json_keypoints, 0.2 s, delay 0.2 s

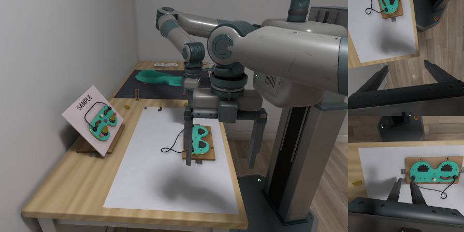R 419 -31 67, -1 -1 -100, 37 93 -1, 30. L 457 425 182, 0 0 -100, -97 24 0, 128. Base. Camera 621 823 516, -13 -88 -47, -99 15 0
{"right": {"points": [419.5, -30.3, 187.4, 409.5, -54.3, 67.6, 427.9, -8.1, 67.1]}, "left": {"points": [457.4, 424.7, 302.4, 385.1, 442.3, 182.7, 529.0, 407.5, 182.2]}, "base": [0.0, 0.0, 0.000]}

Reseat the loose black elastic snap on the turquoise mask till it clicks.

{"right": {"points": [421.8, -1.9, 176.7, 415.6, -26.3, 56.8, 426.5, 22.3, 56.7]}, "left": {"points": [457.5, 424.1, 302.7, 385.2, 441.7, 182.9, 529.1, 406.9, 182.4]}, "base": [0.0, 0.1, 0.000]}
